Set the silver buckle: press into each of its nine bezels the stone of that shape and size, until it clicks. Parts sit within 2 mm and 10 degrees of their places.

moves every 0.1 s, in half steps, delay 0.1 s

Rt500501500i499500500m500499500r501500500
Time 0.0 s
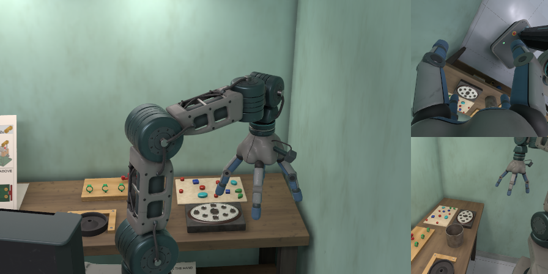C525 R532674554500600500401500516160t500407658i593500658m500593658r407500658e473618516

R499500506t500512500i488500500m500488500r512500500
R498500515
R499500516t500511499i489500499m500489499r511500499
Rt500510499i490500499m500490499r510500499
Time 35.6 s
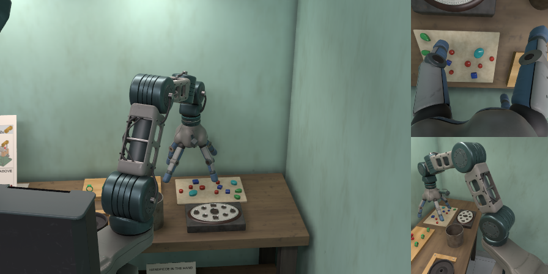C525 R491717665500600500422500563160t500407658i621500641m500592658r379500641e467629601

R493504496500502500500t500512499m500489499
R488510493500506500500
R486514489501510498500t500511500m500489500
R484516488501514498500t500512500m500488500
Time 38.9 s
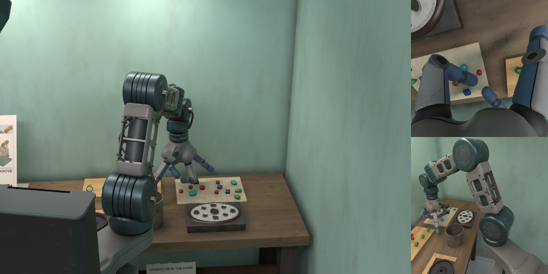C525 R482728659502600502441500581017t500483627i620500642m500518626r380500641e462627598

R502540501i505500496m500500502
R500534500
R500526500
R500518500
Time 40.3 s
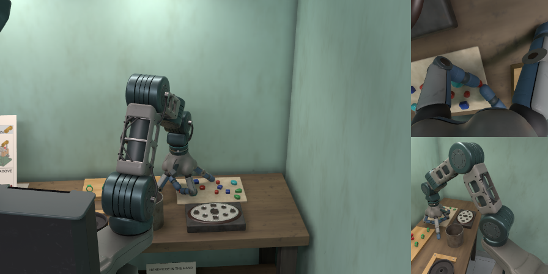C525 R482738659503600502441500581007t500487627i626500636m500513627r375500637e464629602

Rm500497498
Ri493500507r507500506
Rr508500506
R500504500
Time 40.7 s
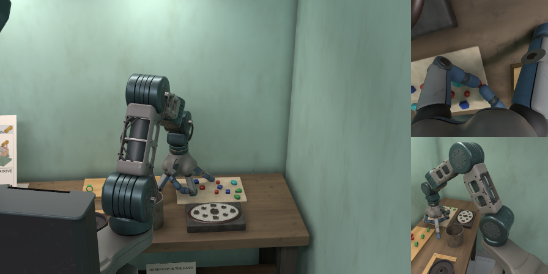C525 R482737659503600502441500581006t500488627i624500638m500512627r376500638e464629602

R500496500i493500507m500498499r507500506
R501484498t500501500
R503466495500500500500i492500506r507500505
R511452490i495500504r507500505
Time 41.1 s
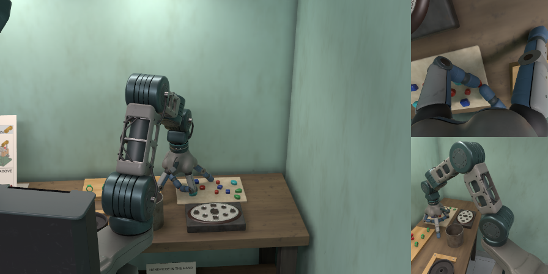C525 R483735659503600502441500581006t500488627i619500643m500512627r382500643e464629601

R528448477r507500505
R546452460499500502500i495500504
R560460438i497500502r504500503
R566468423496500502500i499500501
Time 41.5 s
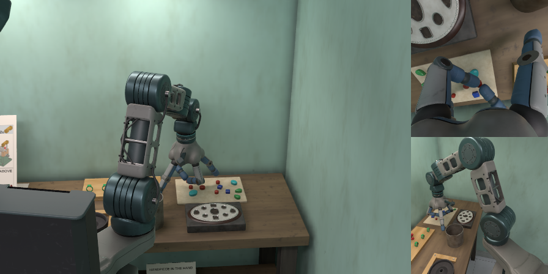C525 R491724650502600502441500581006t500488627i613500648m500512627r389500648e466624590

R559480412i502500499
R545492408i501500499
R523506413499500502500i502500498
R505518428
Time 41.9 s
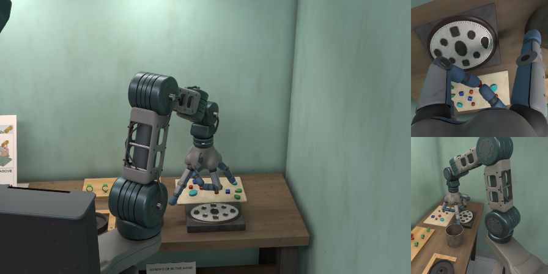C525 R501721633501600501441500581006t500488627i613500647m500512627r390500649e469621580

R496524453i498500501
R494524475i496500503
R495516492
hold
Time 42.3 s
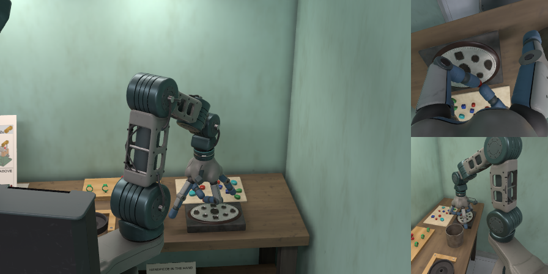C525 R500726625500600501441500581006t500488627i611500648m500512627r390500649e469620573

hold
hold
R499508502499500502500t500503498m500496497r499500499
R499516502t500505496i499500501m500493494r502500501
R499520502t500506495i497500502m500492493r506500503
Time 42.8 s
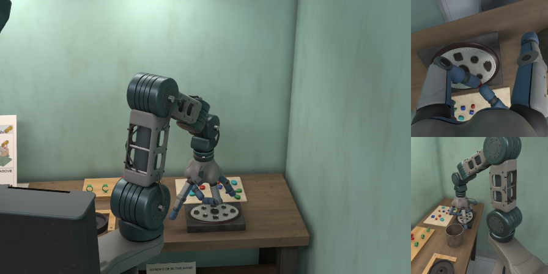C525 R500727625500600500441500581006t500488627i610500649m500512627r390500649e470620575

R499518502i496500502r507500504
R500516500i498500501m500491492r506500504
R500514500i497500502r505500503
R498512499i494500503r506500503
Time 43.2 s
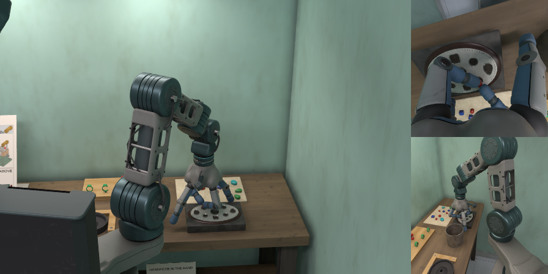C525 R500731625500600500441500581005t500488627i607500651m500512627r397500653e471621577

R500512500
R500516500i497500502
R498520499i496500502m500492494
R498522499
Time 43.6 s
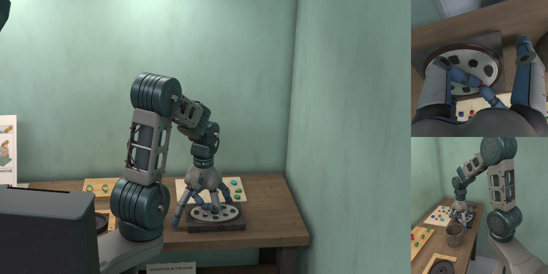C525 R500732625500600501441500581006t500488626i602500654m500512626r400500655e471621577

R498524499i499500500
R498524499i499500500
R498524499i498500501
hold
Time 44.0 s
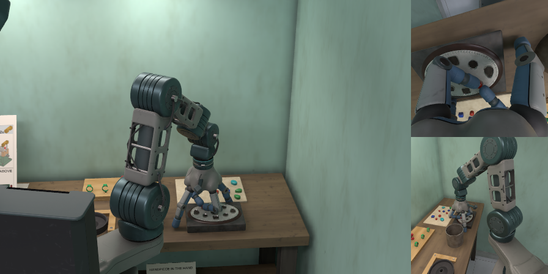C525 R500732625501600501441499581006t500488624i599500655m500513624r400500654e471621577

hold
R498522499t500503499i500500499m500496498r501500501
R498520499t500500501i501500499m500500501r501500500
R498518499t500498500m500502500r501500500
R498512499t500496501m500504501r501500500
R500506500i501500500
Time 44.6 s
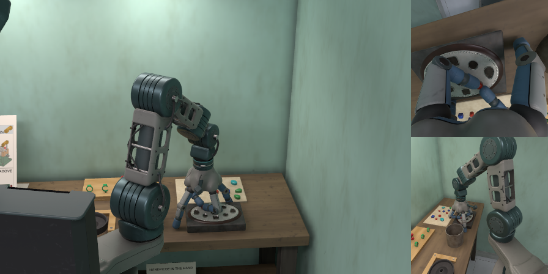C525 R500733625500600501441500581007t500487623i598500655m500513622r399500653e471621578

R500498500
R500492500r502500501
R500486500t500498502
R500480500r502500501
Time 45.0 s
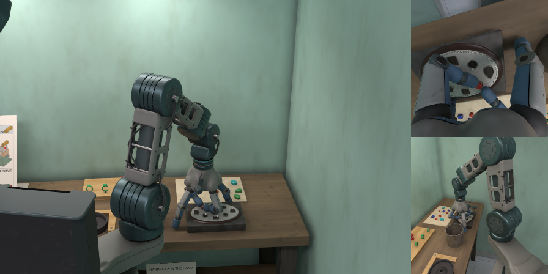C525 R500733625500600500441500581014t500484624i599500655m500517624r399500653e471621577

R502478501t500498503i525500483m500502503r477500485
R506480506i519500488r481500488
R511480516i515500490m500501503r484500489
R515478537499494502500i509500492r491500492
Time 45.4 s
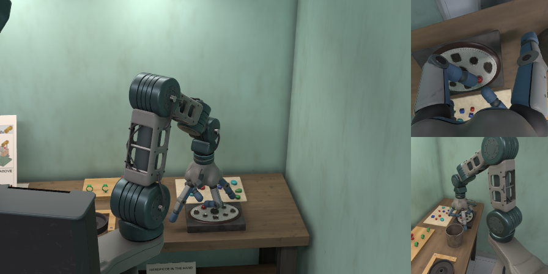C525 R500728625500600500441500581017t500482627i615500646m500518626r385500646e470620576

R514478558500486500500r494500495
R502482581500474500500
R485486597500470500500
R469494603500478500500
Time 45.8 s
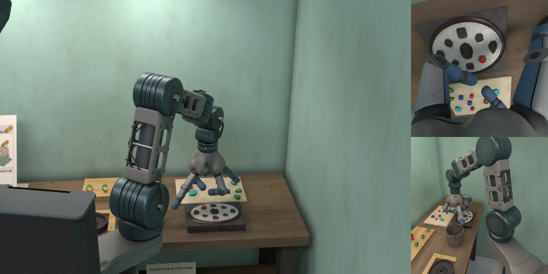C525 R503724637499600500433500574017t500482627i623500639m500518627r376500638e472623583

R457500600501490498500
R453504586
R459506571
R472510549
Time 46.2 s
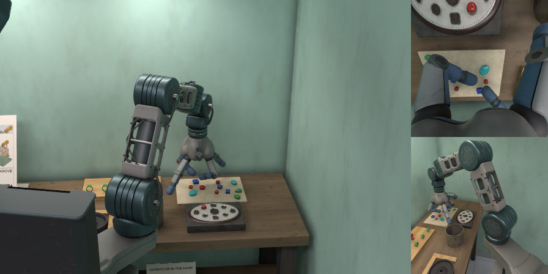C525 R494723658500600499426500567017t500482627i624500638m500518627r376500638e469628597

R485512531
R493508515
hold
hold
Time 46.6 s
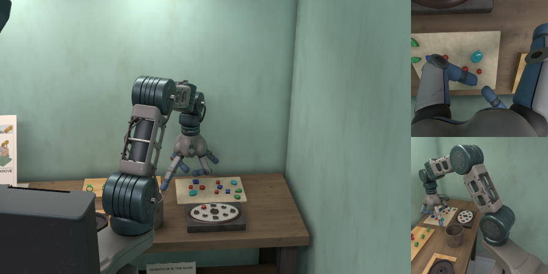C525 R490725665500600499426500567017t500482627i624500638m500518627r376500638e468631603

hold
R500510500
R500524500
R500536500
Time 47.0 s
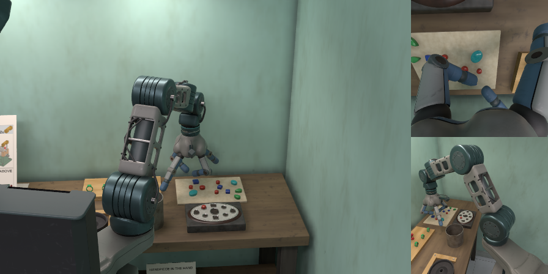C525 R490726665500600500426500567017t500482627i624500638m500518627r376500638e468631604

R500540500500498500500
R501538498
R500534500
R500526500
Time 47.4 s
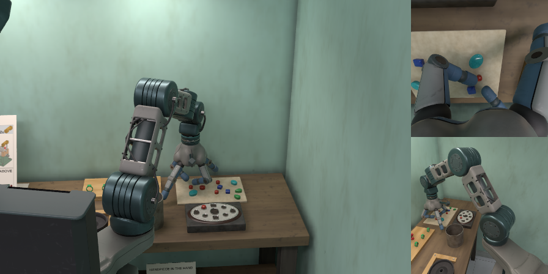C525 R490734665500600499425500567017t500482627i624500638m500518627r376500638e469634606

R500518500
hold
hold
hold
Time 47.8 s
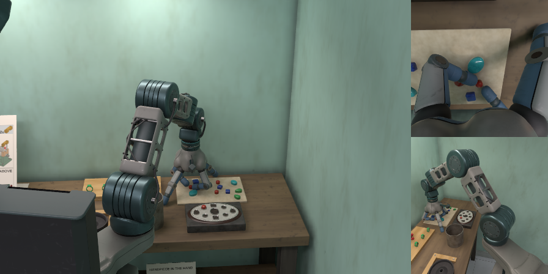C525 R490738666500600500425500567017t500482627i624500638m500518627r376500638e469635608

Rt500505500m500495500
hold
Rt500505500m500495500
Rt500505500m500495500
Rt500501499i499500501m500499499r501500501
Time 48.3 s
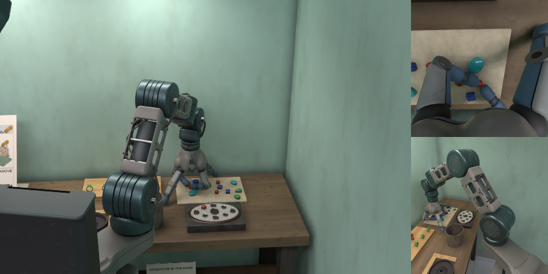C525 R490738665500600500425500567008t500487628i624500638m500514628r376500638e469635608

Rt500501498i497500503m500497497r506500505
Ri494500505m500497496r507500506
Rt500503498i493500505m500496497
Rt500502499i493500505r507500505
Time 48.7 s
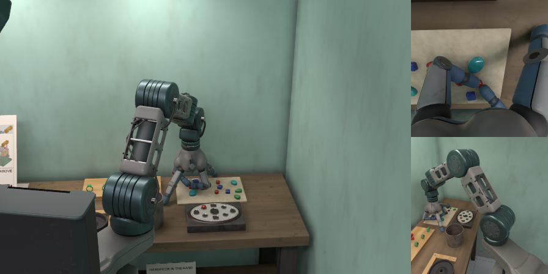C525 R490737666500600500425500567006t500488627i620500641m500512626r379500641e469635608

Ri493500505m500498499r507500505
Rr507500505
Rr507500505
R498496499r507500505
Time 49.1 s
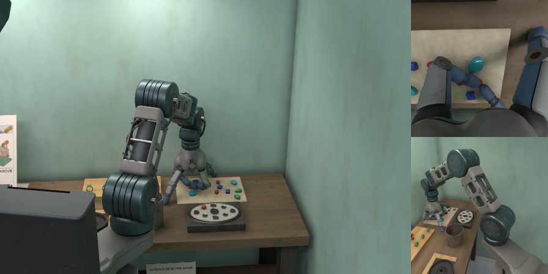C525 R490737666500600500425500567006t500488627i619500642m500513627r381500642e469635607

R498484496m500498499
R495470492
R495458485500502500500i497500502r504500503
R499452467500504500500t500501500i498500502
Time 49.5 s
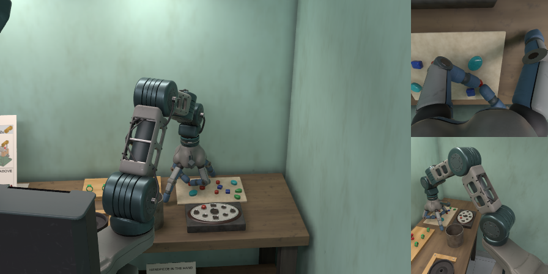C525 R490733664500600500425500567006t500488627i614500645m500513627r387500647e468633606

R508450449500506500500r503500502
R522454431500506500500i498500502r503500502
R533462420499506502500i497500503r502500501
R545470415499508502500r501500501
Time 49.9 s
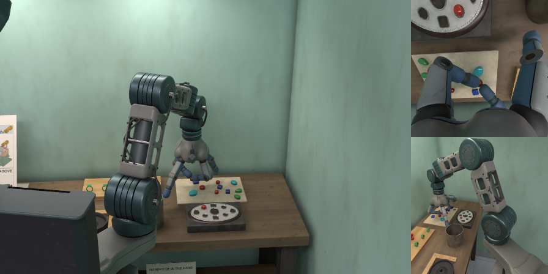C525 R493722650500600501429500570006t500488628i611500648m500513627r391500649e468624590

R554476413499508502500
R556482413497508501500i501500499r499500500
R558488414498508499500i503500497
R559498416500506500500
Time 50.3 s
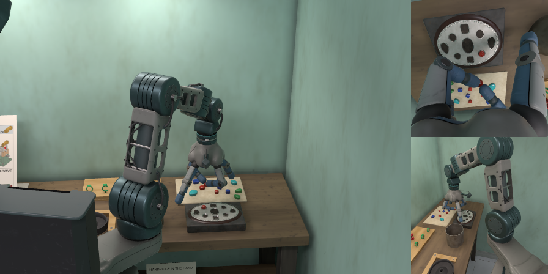C525 R505718631500600500433500574006t500488628i611500649m500513627r390500649e471621576

R558508421500506500500i499500500e527496453
R547524435497506501500
R532534452497506501500
R516536475
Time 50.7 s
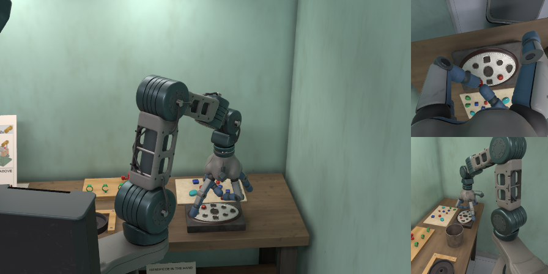C525 R515722617499600500436500577006t500488628i611500648m500513627r390500649e476620570

R507528488
R502516497
hold
R500500500
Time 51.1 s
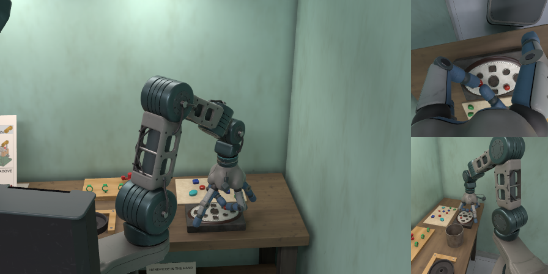C525 R516726616499600500437500577006t500488628i610500648m500513627r390500649e478621570

hold
Rt500502498m500497498r499500499
R499508502501502498500t500504497i499500501m500495496r501500500
R499516502t500506495i496500503m500492493r504500502
R497520501i494500504m500491492r507500504
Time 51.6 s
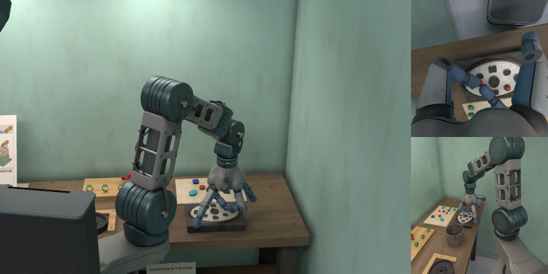C525 R516728616500600500437500578005t500488627i609500649m500513627r391500649e478621571

R500518500i493500504r507500504
R500516500i493500504r506500504
R500512500i494500503r506500503
R500510500i495500503r505500503
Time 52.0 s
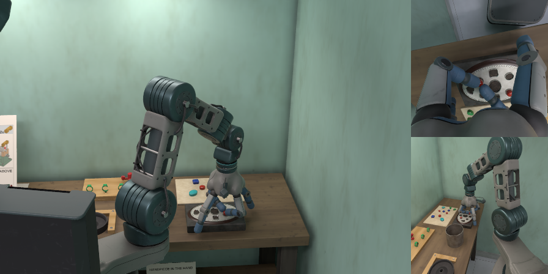C525 R516731616500600500437500578005t500488627i602500654m500512627r399500654e479622572

R500512500
R500516500
R500518500
R500522500i499500500m500492495r501500500
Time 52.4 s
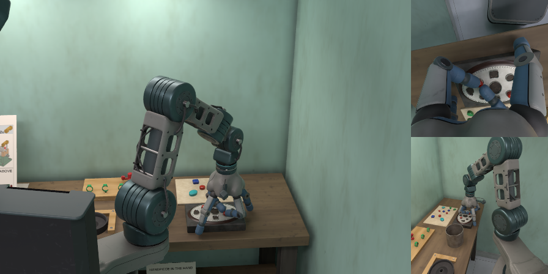C525 R516732616501600500437500578006t500488626i599500656m500513625r402500656e479622573

R498522499
R498522499
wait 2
Rt500503499m500495498
R499518502t500500501m500500501
Rt500498500m500502500
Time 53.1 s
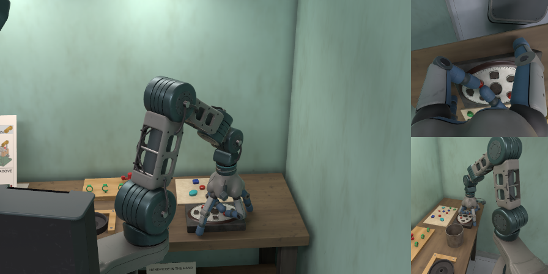C525 R516732616501600501437500578006t500488625i598500656m500513624r403500656e479622573

R499512502t500496501m500504501
R499504502
R500498500t500497502
R500492500t500498502m500500501
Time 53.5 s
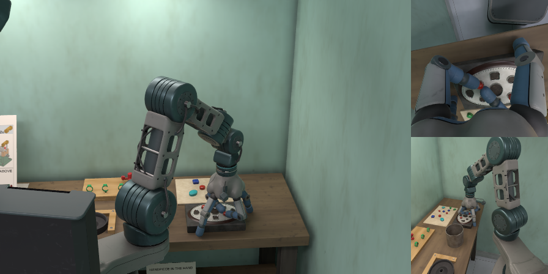C525 R516733616500600500437500578011t500486623i598500656m500516624r403500656e480622573

R500488500
R500482500t500498501i512500494m500500501r488500494
R499478502t500498502i515500491m500502502r482500490
R499476506t500498502i515500491r480500487
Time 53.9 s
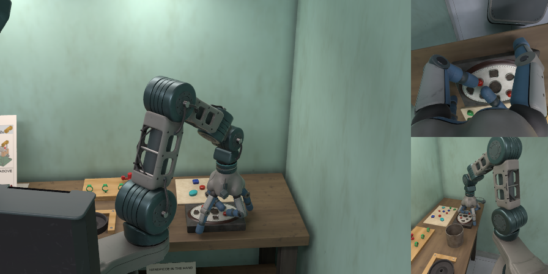C525 R516731616500600500437500578013t500484625i600500655m500516625r401500655e479622572

R498478515i514500490m500502502r484500488
R497478536500504500500t500499501i512500491r490500491
R494478555499508502500i510500492
R489482578499514502500r496500497
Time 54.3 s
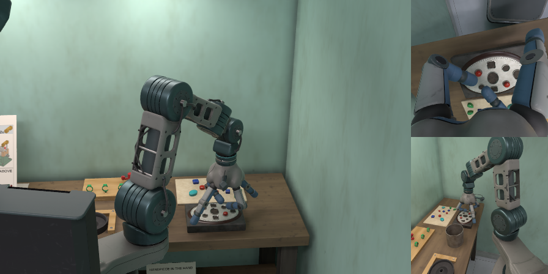C525 R516726619500600500438500579017t500482627i618500643m500518627r380500642e477621573

R489486594499518502500
R487492605499520502500
R487500605499522502500
R487504593501520503500
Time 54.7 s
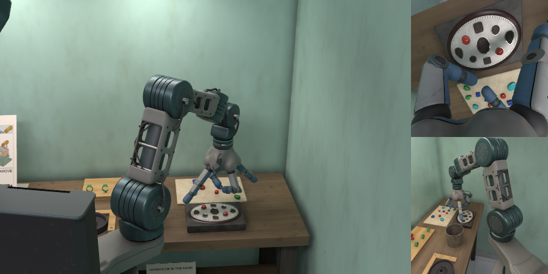C525 R513722638499600499448500586018t500482627i624500639m500518627r377500639e478625586

R490508576502516501500
R495510553502510501500
R498512534
R498508515
